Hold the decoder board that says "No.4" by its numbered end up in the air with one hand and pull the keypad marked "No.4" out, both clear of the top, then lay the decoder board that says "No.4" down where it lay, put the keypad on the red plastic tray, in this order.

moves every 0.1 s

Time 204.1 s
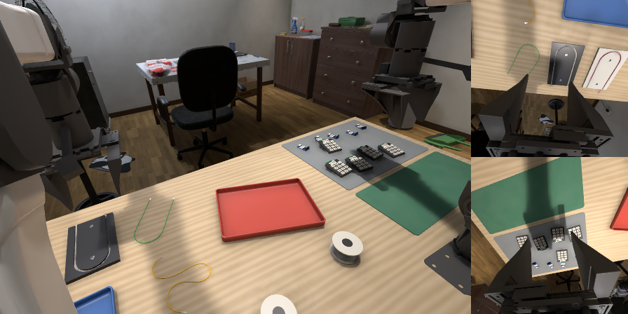C533 R600560372500600499410499457075 L438570328502600498410500457075

R500500500500500500463
R498500506
R494500516501501500500
R489500529502501500500
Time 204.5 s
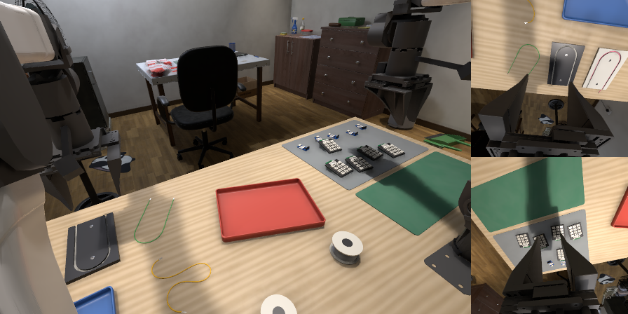C533 R599560375499600500409500457038 L438570328502600498410500457075

R484502540503501501500
R479505549503501501500
R476509554503502501500
R474513555503502501500
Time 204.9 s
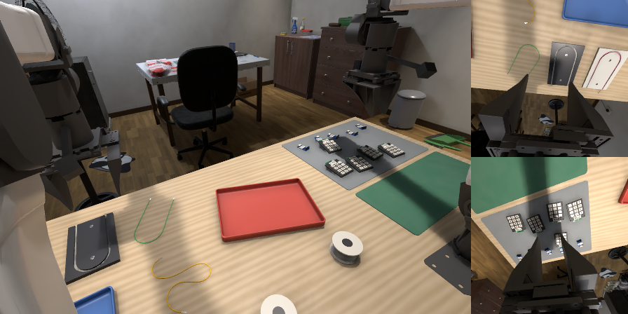C533 R591563394498600505409500459038 L438570328502600498410500457075

R473518553503502501500
R472523551503502501500
R471528548503502501500
R471532545502502501500
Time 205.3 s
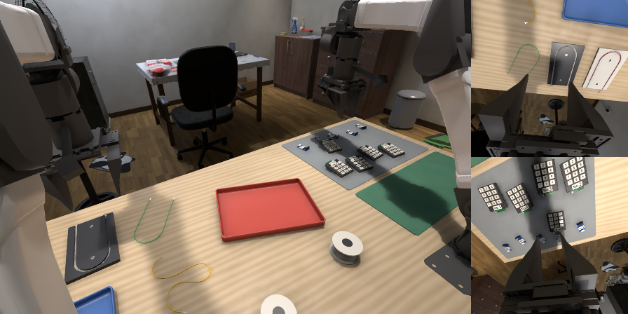C533 R580571413496599511408500461038 L438570328502600498410500457075

R472535542502502501500
R476536535501502501500
R481534526500502500500
R487528517
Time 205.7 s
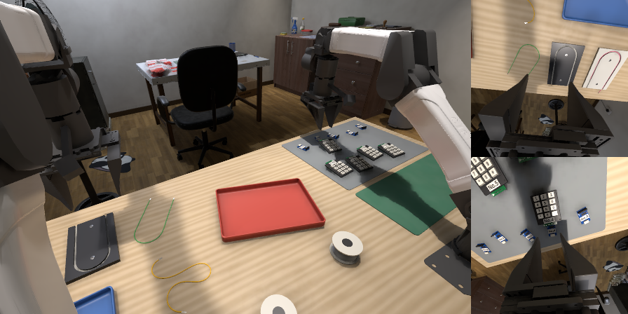C533 R571583426494599515407500464038 L438570328502600498410500457075

R491520511
R496513503498500499500
hold
hold
R499506502500499500500
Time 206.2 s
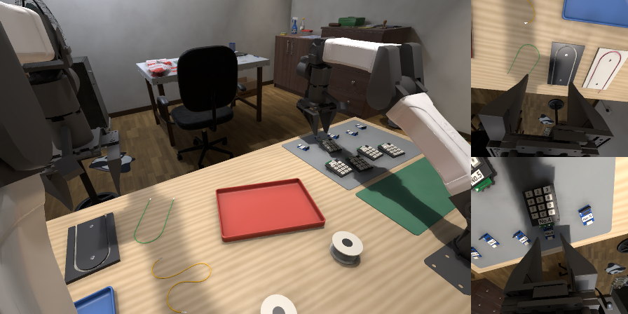C533 R570587428495599513407500464038 L438570328502600498410500457075

R497508508
R494512512503498501500
R495518509
R497517505
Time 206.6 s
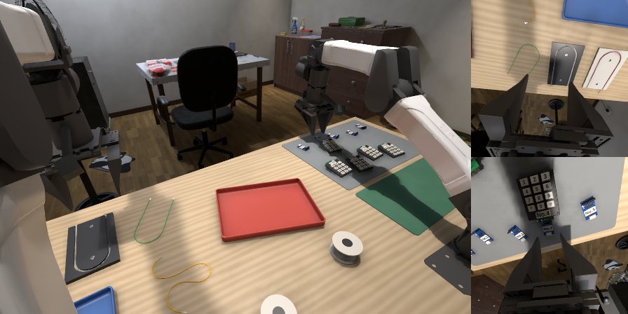C533 R569592430494599514407500462038 L438570328502600498410500457075

R498510504500499500500
R498505502
hold
hold
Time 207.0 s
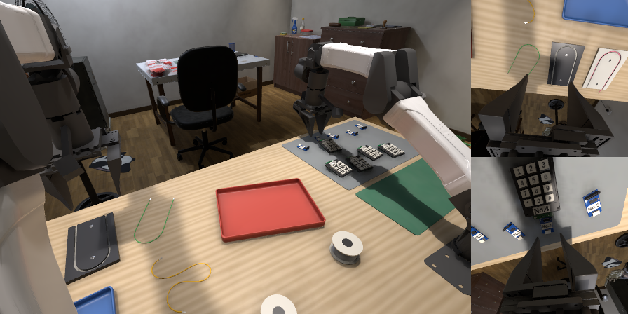C533 R569595431494599515407500462038 L438570328502600498410500457075

hold
R500505497498499499500
R502507493496499498500
R503509491495500498500
R504509490494500498500
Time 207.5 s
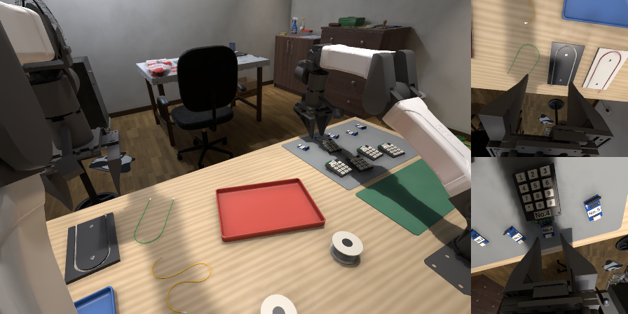C533 R570596430496599511407500462038 L438570328502600498410500457075

R502509491495499498500
R501508493496499498500
R502505496
hold
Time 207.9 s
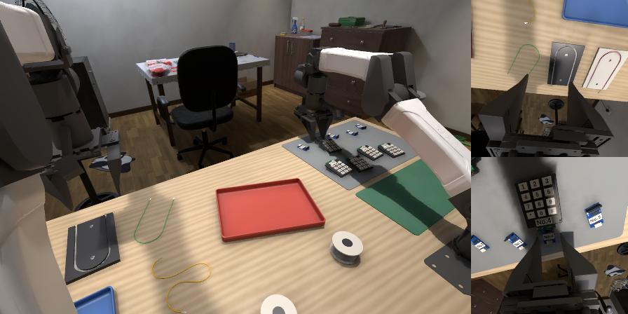C533 R570598428497600507408500462038 L438570328502600498410500457075

hold
hold
R501501497498500500492
R502500496498500499462
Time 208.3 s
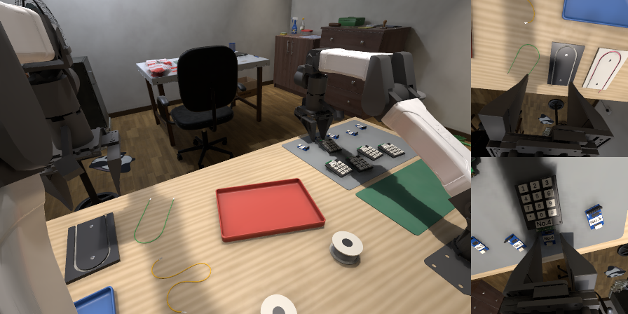C533 R571598427497600506407500462030 L438570328502600498410500457075

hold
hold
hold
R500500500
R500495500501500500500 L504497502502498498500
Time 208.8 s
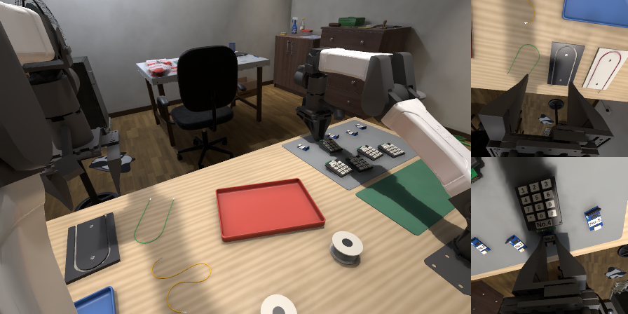C533 R570598426498600505408500462019 L438570328502600498410501457075

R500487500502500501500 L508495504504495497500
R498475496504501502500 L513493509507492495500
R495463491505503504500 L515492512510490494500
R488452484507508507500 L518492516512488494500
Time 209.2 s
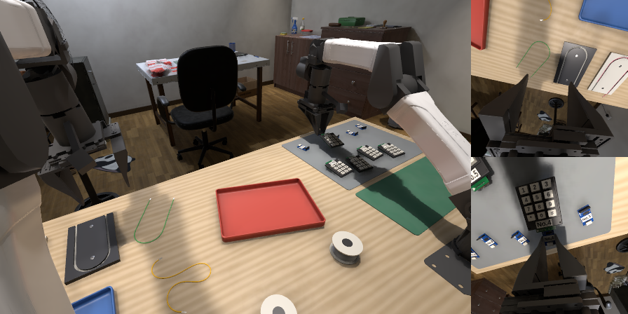C533 R570590424495600508407498464020 L443568332508599508415511448075

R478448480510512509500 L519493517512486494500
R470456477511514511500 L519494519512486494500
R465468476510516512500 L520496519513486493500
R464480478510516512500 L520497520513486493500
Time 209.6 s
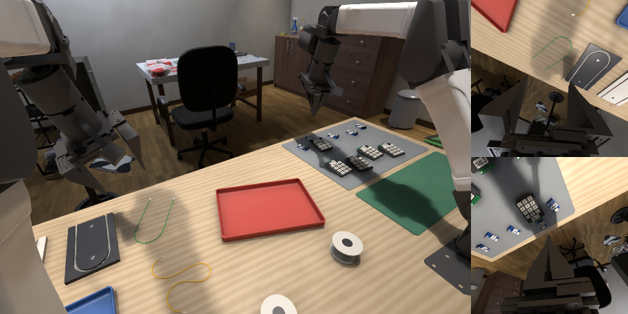C533 R559575415485596522402489482000 L450567339513596525427526437075

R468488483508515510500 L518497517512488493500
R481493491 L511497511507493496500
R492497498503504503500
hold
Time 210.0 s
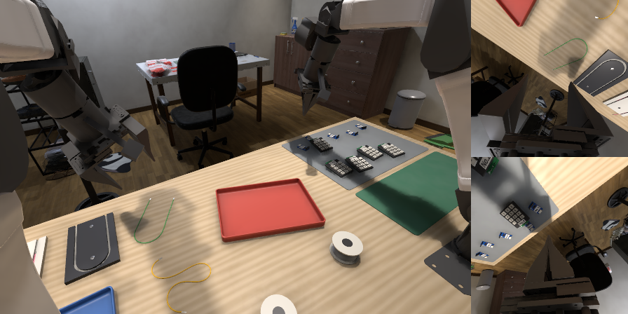C533 R552573412480594529402482491000 L453566342514593534434534433075

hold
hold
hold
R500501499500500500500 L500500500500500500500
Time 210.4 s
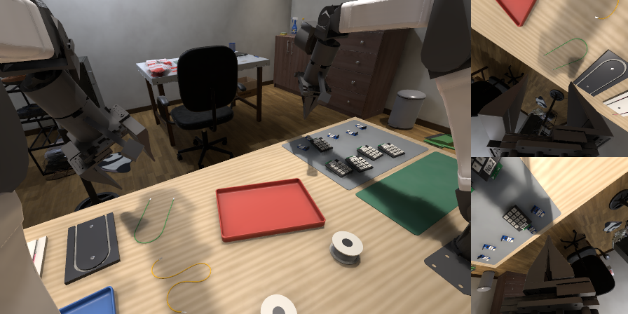C533 R552572412479593530402481491000 L453566342514593534434534433075

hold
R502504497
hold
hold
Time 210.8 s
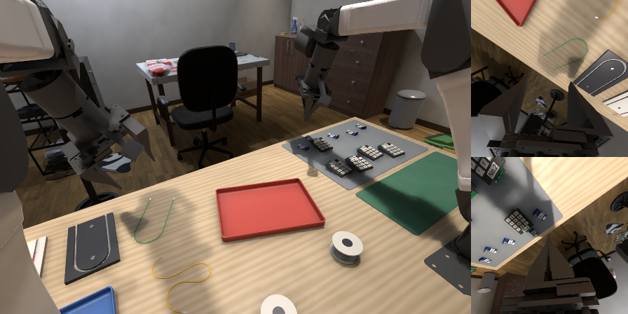C533 R552572412480593530402482491000 L453566342514593534434534433075

R502502503500497498538
R505504507499494496500
R507507513499491494500
R510511518499489493500
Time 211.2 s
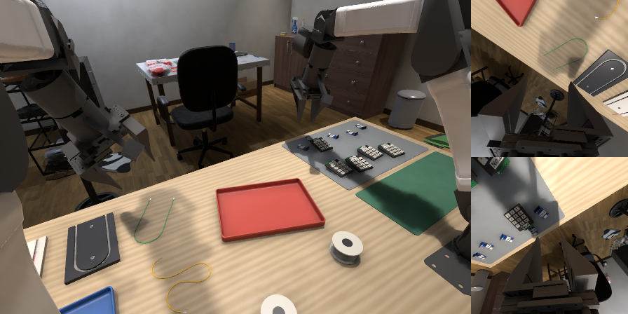C533 R554574415482594528402486483038 L453566342514593534434534433075

R514516520498486492500
R515519520497485491500
R516522520497485490500
R515526517496486491500
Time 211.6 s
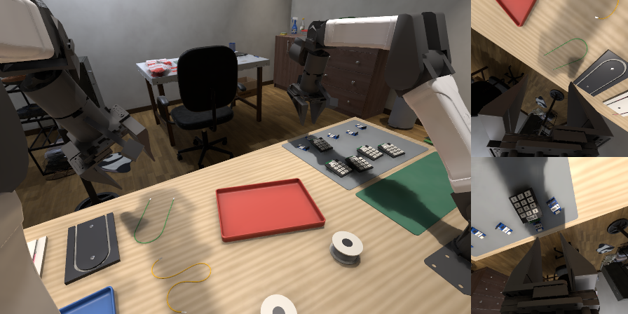C533 R558580423487596524406496465038 L453566342514593534434534433075

R513527513495488492500
R511526509494491493500
R508520505495494495500
R506514502
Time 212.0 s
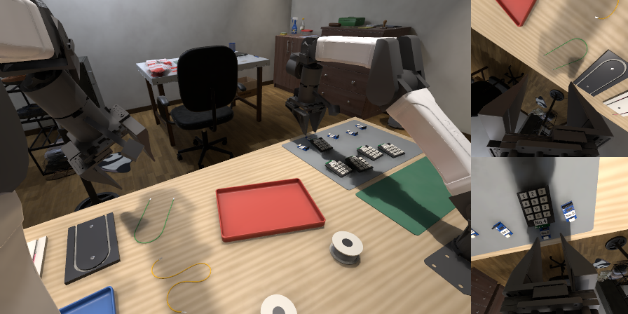C533 R561589427492598517411501455038 L453566342514593534434534433075

R504507500
hold
hold
R501500508501499500500
R502505512500499500500
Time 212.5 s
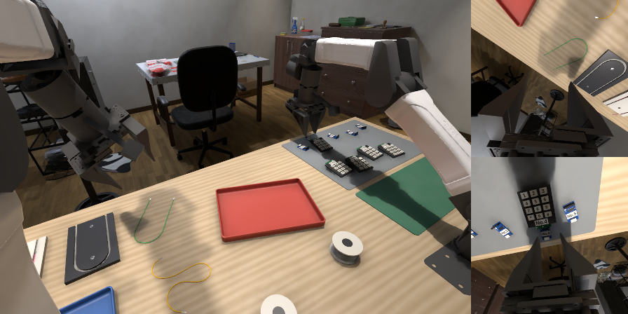C533 R562591427493598516411501454038 L453566342514593534434534433075

R503513511498499499500
R503520505495500498500
R503520500494500498500
R502515498
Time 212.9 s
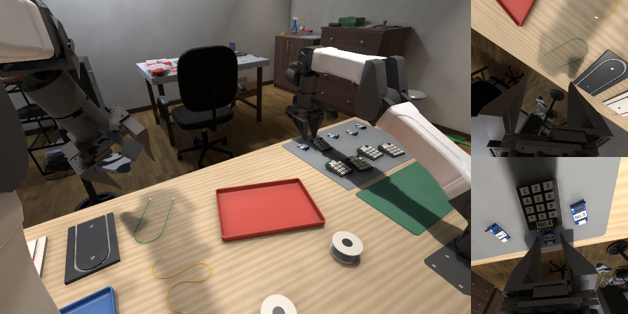C533 R562595431493599514411500454038 L453566342514593533434534433075

R502508497
hold
hold
R501503500499500499492
R499498504501500500462
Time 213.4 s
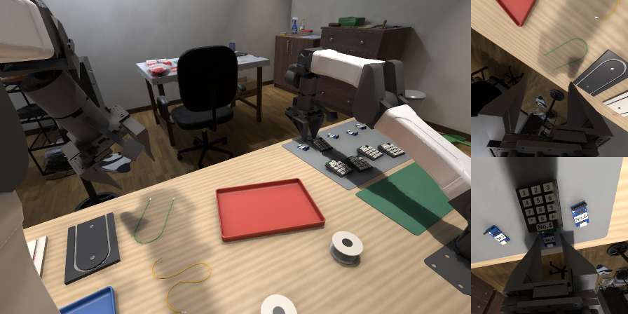C533 R562596430494599513411500454038 L453566342514593534434534433075

hold
R502501500
hold
hold
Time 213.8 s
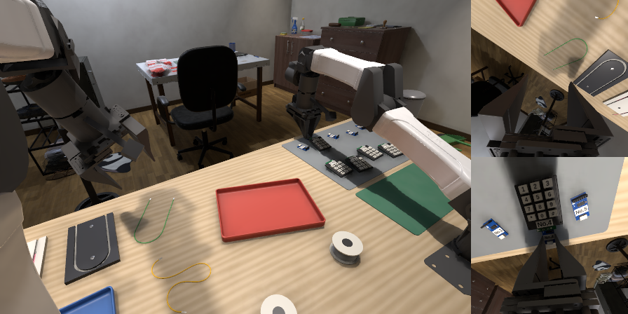C533 R562595432492598516411501454019 L453566342514593534434534433075

R502500495498500499500
hold
hold
R504492495499500500500 L503498501501499499500
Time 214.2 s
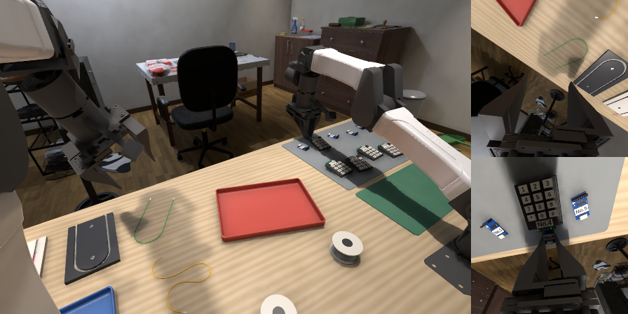C533 R562596432493599515411501454019 L453566342514593534434534433075

R503484493 L506497503503498497500
R501472489501501502500 L509496505505496495500
R500464483501504503500 L512495506506495494500
R495455475503508505500 L513494508507494493500
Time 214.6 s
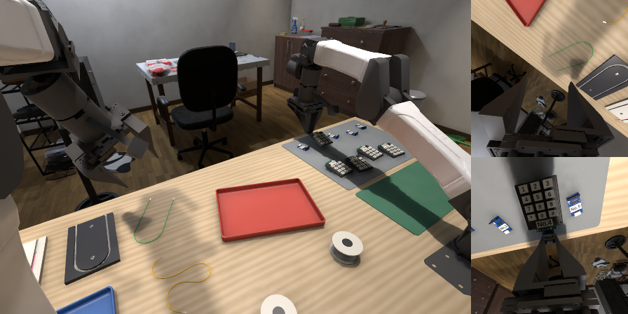C533 R562591429492599515411500454019 L455566344517591537438539432075

R488450473507511508500 L514494510508493493500
R480457469509514510500 L514495511509493493500
R474467468509515511500 L514496510509493493500
R472480468508516512500 L514496510509493492500
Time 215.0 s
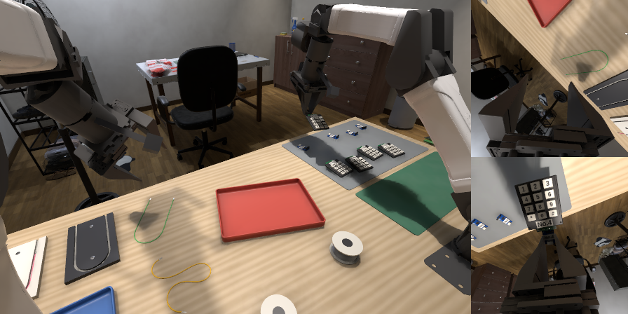C533 R556574417485596525405492470019 L460564348521584549449552432075

R472487471508516512500 L514496510508493492500
R473491474508516513500 L514496510508493492500
R472492477508516513500 L514496509508494492500
R472493479508515514500 L514496508509494491500
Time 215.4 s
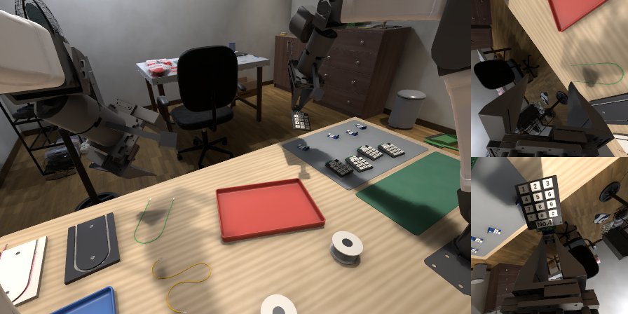C533 R546572407477590536403480489019 L465563352524577560461564434075

R472493481508515515500 L515496507509494491500
R473493482508514516500 L515495506508494491500
R474493482507514516500 L516495505508495491500
R474493482506513517500 L515494505508496491500
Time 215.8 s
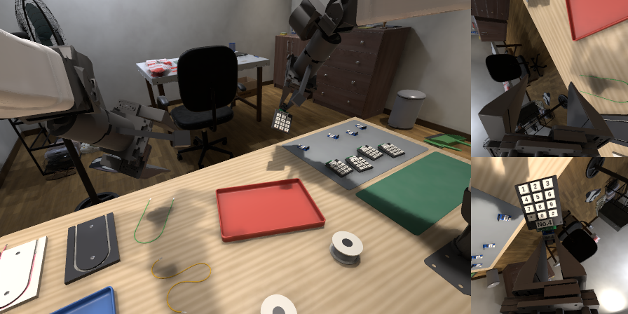C533 R536570399469582548408462505019 L470562354527567569473574439075

R474496483505513517500 L516495503508496490500
R475496483504512518500 L516494502508496490500
R476495483504512518500 L517495500508496489500
R479492484503511519500 L517494500508497489500
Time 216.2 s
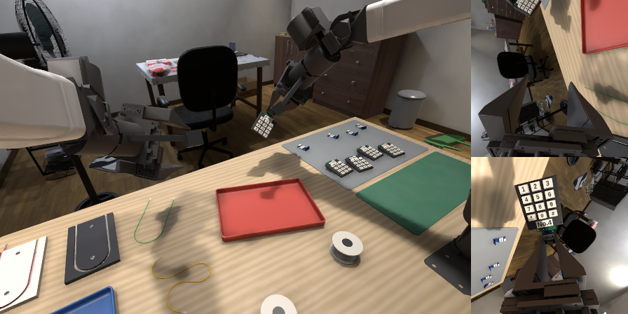C533 R527569392461572557420443517019 L476560356531556577486583446075

R480491484503510519500 L517493499507498489500
R482490484502510519500 L518493497507498489500
R482490482501509519500 L518493495507498489500
R484489482500509520500 L518493493507499489500
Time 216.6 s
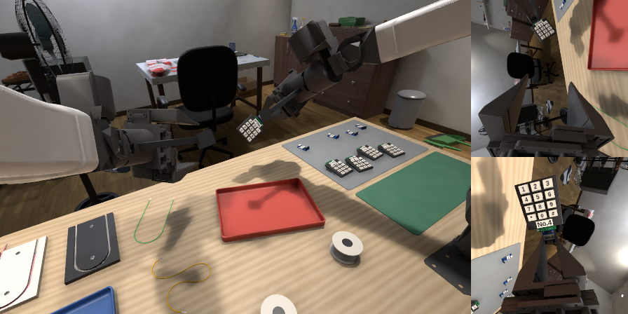C533 R520566386453561564438425525019 L482558355535544583500589453075

R486488482500508521500 L519492493507500489500
R488487482499508521500 L520492492507500489500
R489487482499507520500 L521493492506500489500
R490487484499505518500 L519494493505501490500
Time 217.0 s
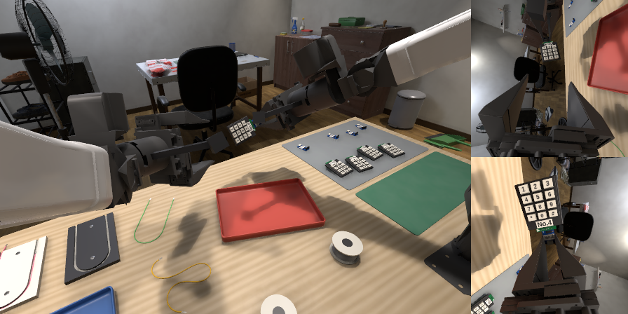C533 R515562379446549568462413532019 L489556353540531586513591461075

R492489487499504515500 L517495496505501491500
R495491491499503512500 L514497499
R498494493499502508500 L512499501502500496500
hold
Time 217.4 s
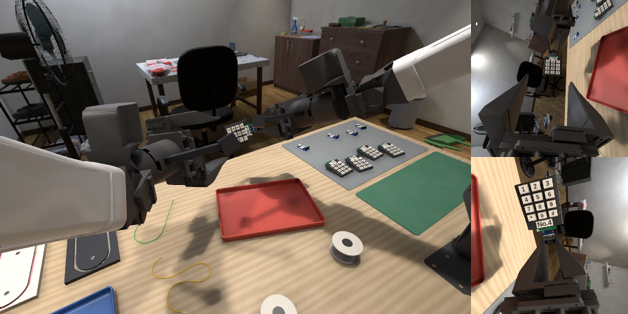C533 R513559376442542570477409535019 L494554352543523588520592466075

R500498498500501502500
hold
hold
R502502498 L502507507497500498500
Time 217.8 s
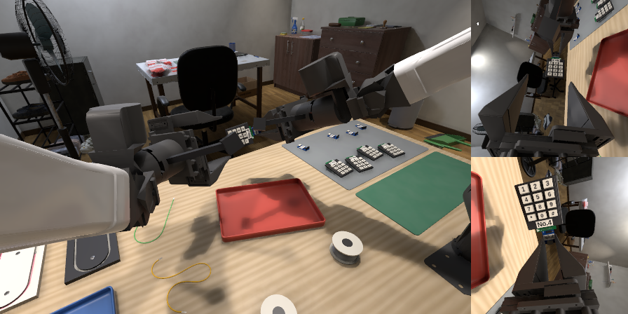C533 R512558376442541570478409535019 L495554352543523588521592466075

L504513515495500495500
L505518524493500493500
L507518527494500492500
L507513525496500494500
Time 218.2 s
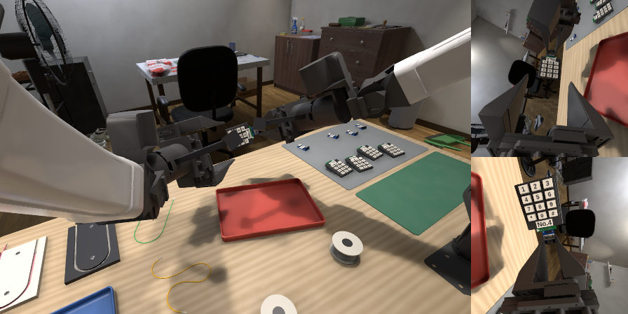C533 R512558375442541570478409535019 L496560359545526585527587459075

L507509519498500496500
L504504512
hold
hold
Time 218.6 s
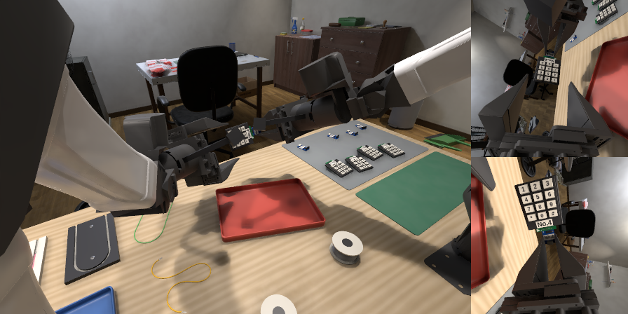C533 R512558376442541570478409535019 L498562364546526585530585457075

hold
L505502512
L509505520
L510506521
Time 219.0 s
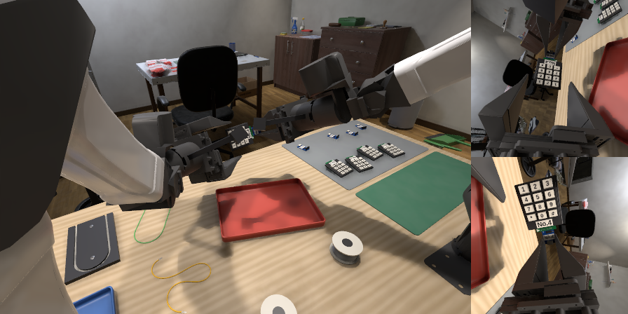C533 R512558375442541570478409535019 L500564368546526585530585457075

L507504515
L504501509500499500500
hold
hold
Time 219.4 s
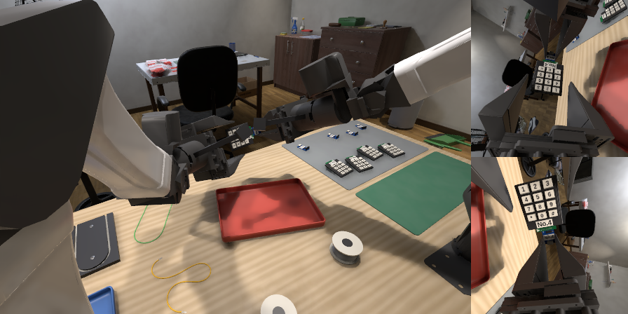C533 R512558375442541570478409535019 L501565371545527585530585457075

L501500502
L501499502500500499489
L500497502
L500495502501500500500
L501495501
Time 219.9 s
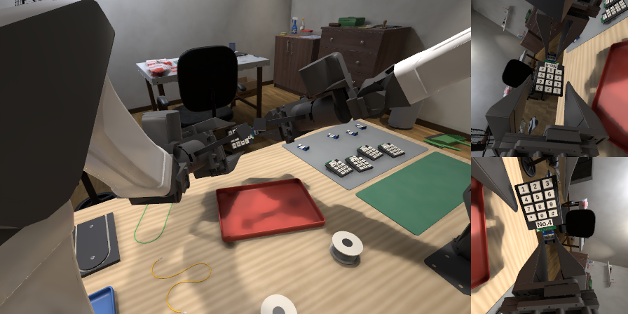C533 R512558375442541570478409535019 L501564371545526585531585458064

hold
hold
L501496501501500500460
L500496501501500500460
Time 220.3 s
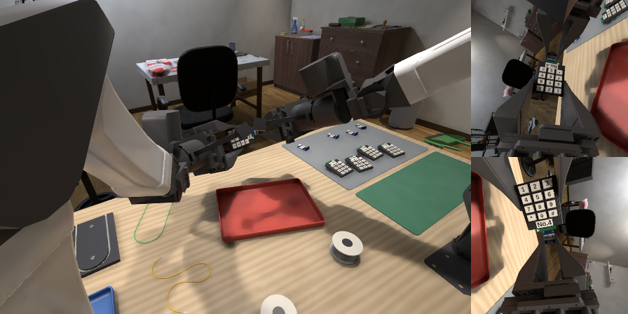C533 R512558375442541570478409535019 L501564371545526585531585457050

L500496501501500500460
L501496500501500500490
R502502499 L501495500501501500490
R505506505500503500500 L508489496503504500490
R507509510500505498500 L514481493505507499500
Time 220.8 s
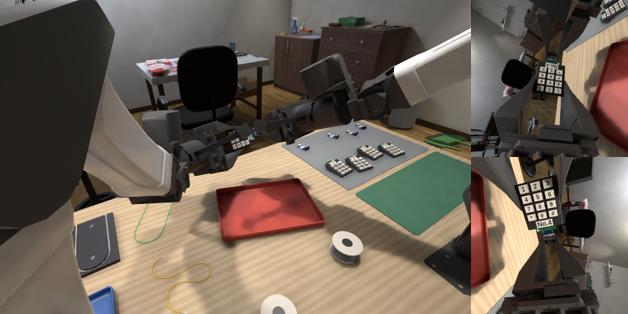C533 R513558376442541570478409535019 L501564371546527585530585457050

R510512514500507496500 L519475490507509498500
R513515518500508495500 L525470486509512497500
R515518521500510494500 L529466483510514497500
R518520523499511493500 L532463481511516496500
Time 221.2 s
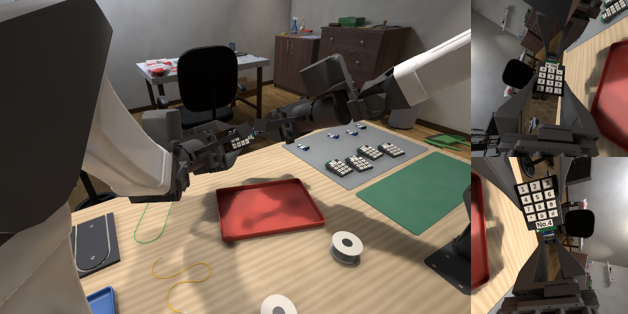C533 R513558377442540571479409535019 L502563371546527585530585457050

R520522524499512493500 L534462480511517496500
R521523524499512492500 L535461479512518496500
hold
L534461479
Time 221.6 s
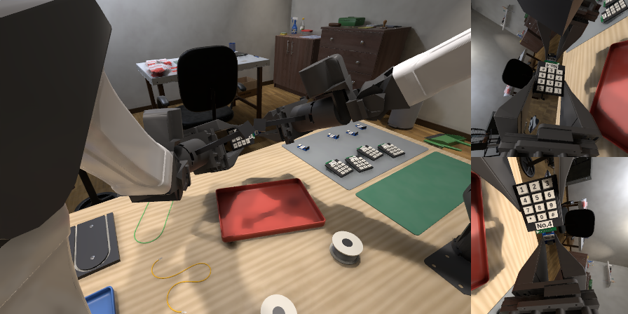C533 R513559377443540571479409535019 L502563371546527585530585457050

hold
hold
R522523524499513492500 L536459477513521495500
R522524525
R521522523499512492500 L534461478513520495500
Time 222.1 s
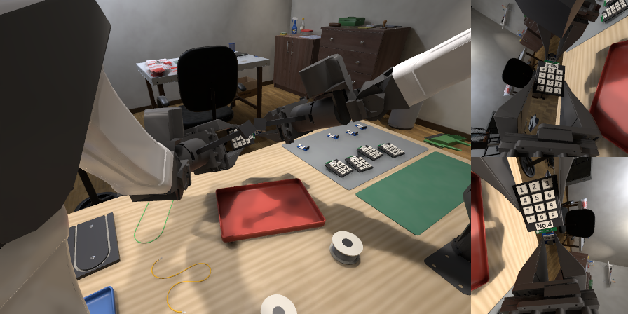C533 R513559377442541571479409535019 L502563371545527585530585457050

R519520521500511492500 L531464480512518495500
R519520520 L531464481
hold
hold
R520518523500512493500 L533464478512519495500
R520517525500513494500 L536465476512521495500
R521517526 L536465476
R521517526501514493500 L536464475
hold
hold
L537464475
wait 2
R522517526 L538463474512523494500
R523517527501515493500 L539462473
R524518529501516493500 L541460472513525494500
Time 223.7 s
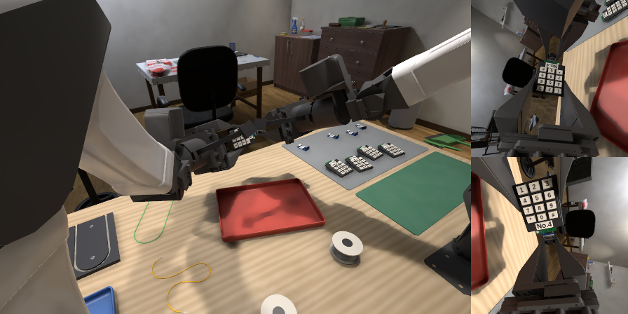C533 R513559377442540571479409535019 L502563371544528585530585457050

L541460472
R520516524501513494500 L535465476511521495500
R516513518501511495500 L528471481510518495500
R515513518500511495500 L528472482509517495500
L528472482
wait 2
R518515520501513493500 L530468480510519495500
R521517522501515492500 L532466479511520495500
R522517523501517492500 L533465478
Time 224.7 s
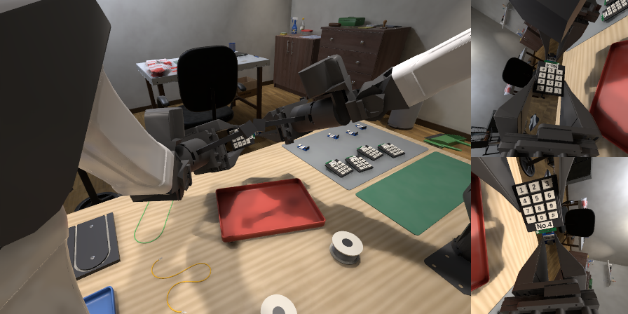C533 R513559377443541572479409535019 L502563371544528585529585457050

R522516523502517491500 L533465478512520494500
R522516522502517491500 L534464478
R522516522502517491500
R522517521501517491500
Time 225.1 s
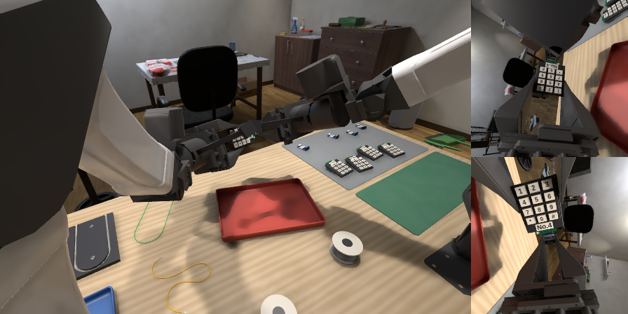C533 R513558377448540575480409535019 L503563371544527585530585457050

R522517521501516491500 L533466478
L533466478511520495500
hold
R521517521501513492500
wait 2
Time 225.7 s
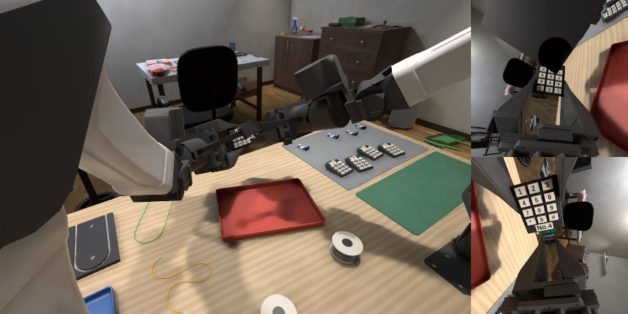C533 R514558377450541576479409535019 L503563371544527585530586457050

R521517521501511492500 L533465478
R521517522501510492500 L534465478511521495500
R521517522500509492500 L534465477
R516516518
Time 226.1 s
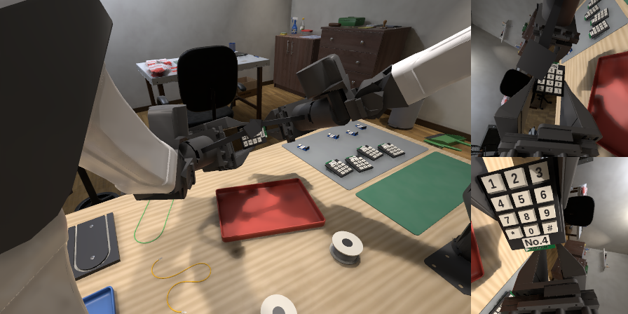C533 R517560382455542579479409536019 L510559366556523579526586456050

R508515508500503494500 L512475491
hold
R504503503501501497500
hold
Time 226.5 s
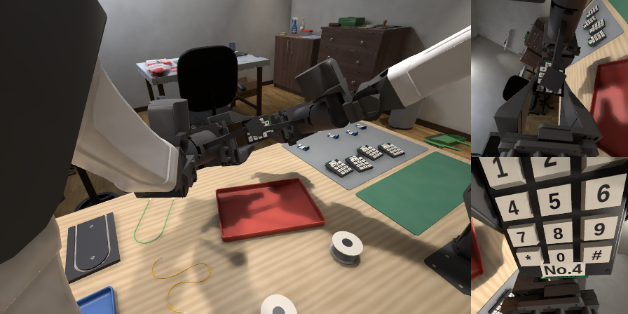C533 R518562382456543579475410536019 L511556365559520578526587458050

R502501503500501498500 L502491499
L502492499504502499500
hold
hold
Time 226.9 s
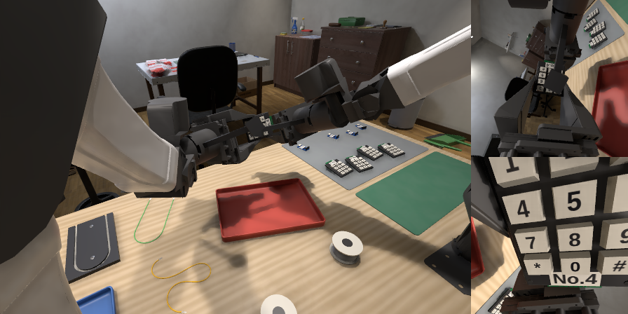C533 R518563382457544579474410536019 L511555365560518578526588460050

R509498506 L494498500
R519496511500500497500 L487502501500501500500
R531496515499499493500 L479507503497501501500
R538497518499497489500 L475511505493500502500
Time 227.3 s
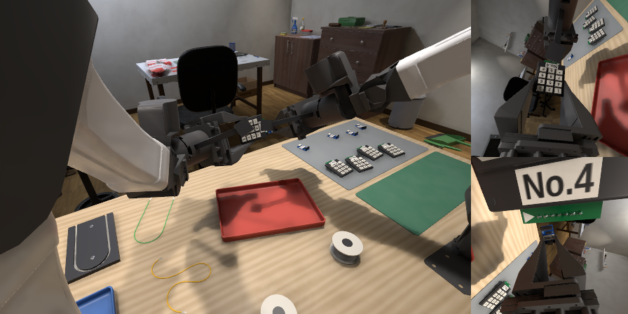C533 R526562387459547578469412536019 L506557365560520577525587458050

R537500519498495485500 L478512506490500502500
R533501519497493482500 L485512506487500503500
R528501517497491481500 L493511504486501503500
R525501516497491481500 L498510502486501503500
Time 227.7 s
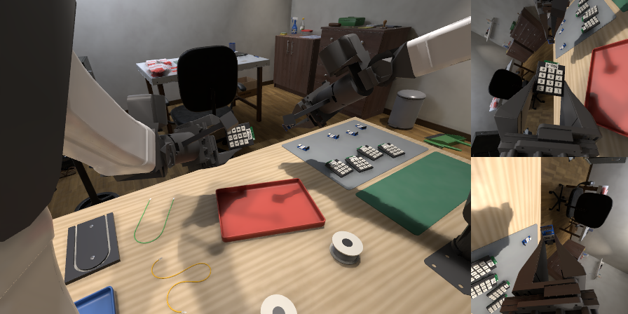C533 R538562393464558573446423534019 L501562367559535572522579443050

R523503515496490480500 L501510501486501503500
R521505515495490480500 L501510501486500503500
R521505514494489481500 L504509499486501503500
R520505513494489482500 L507508497486501503500
